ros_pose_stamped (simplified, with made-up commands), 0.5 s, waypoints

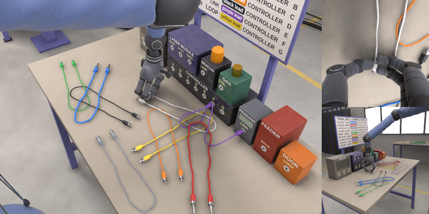R 773 -264 10, -5 8 -100, -99 -14 4, 5, tips 0 -16 159, 15 10 160, -15 13 160. Base. Camera 93 -925 874, 53 47 -70, 66 -75 0
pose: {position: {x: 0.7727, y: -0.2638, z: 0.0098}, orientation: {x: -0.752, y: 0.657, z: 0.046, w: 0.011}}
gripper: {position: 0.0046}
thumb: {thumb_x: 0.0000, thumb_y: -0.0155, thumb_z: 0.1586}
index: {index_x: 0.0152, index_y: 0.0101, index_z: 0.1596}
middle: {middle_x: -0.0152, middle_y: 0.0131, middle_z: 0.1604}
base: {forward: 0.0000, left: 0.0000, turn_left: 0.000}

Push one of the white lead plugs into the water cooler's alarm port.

pose: {position: {x: 0.7831, y: -0.2523, z: 0.0665}, orientation: {x: -0.652, y: 0.757, z: 0.044, w: 0.019}}
gripper: {position: 0.0000}
thumb: {thumb_x: 0.0000, thumb_y: -0.0093, thumb_z: 0.1557}
index: {index_x: 0.0152, index_y: 0.0061, index_z: 0.1577}
middle: {middle_x: -0.0152, middle_y: 0.0072, middle_z: 0.1584}
base: {forward: -0.0002, left: 0.0007, turn_left: 0.000}
